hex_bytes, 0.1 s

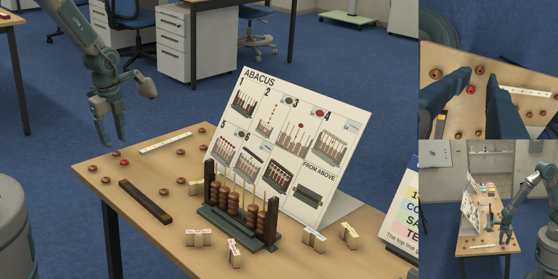R -254 653 1308, 12 99 10, 76 -15 63, 34. Base. Camera 709, 1 45 89, 100 -1 0

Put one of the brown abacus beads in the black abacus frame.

7FC7FB8128008008009E8800800800
